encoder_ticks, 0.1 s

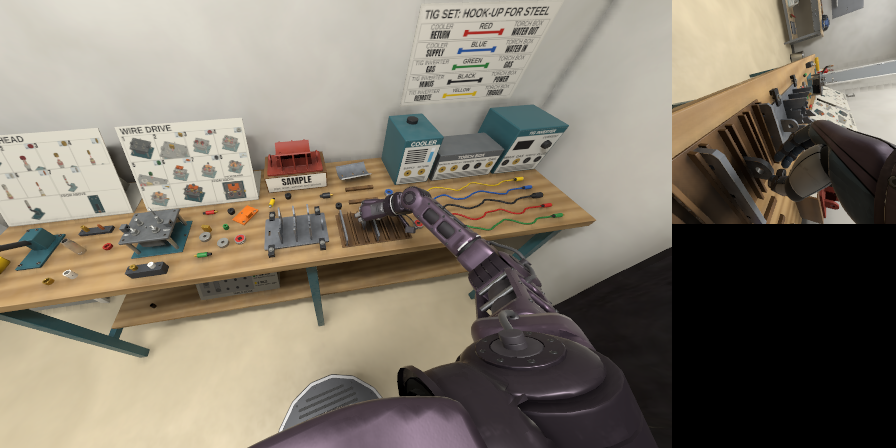R joints 29 47 -29 76 87 -50 -98, 565 -288 71, 57 -10 -82, 16 99 0, 16, tips 12 25 104, 20 54 106, 6 54 105, -8 34 56, -18 33 50. Torso joints 781. Base. Head -19 50. Camera 124 -28 637, 61 -21 -77, -33 -94 0
2377,2586,1720,2912,3040,1477,931,16,12,25,104,20,54,106,6,54,105,-8,34,56,-18,33,50,781,0,0,2048,1831,2618

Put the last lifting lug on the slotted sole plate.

2376,2573,1720,2890,3047,1478,904,17,12,25,104,20,54,106,5,54,105,-8,34,55,-18,33,50,781,0,0,2048,1831,2618
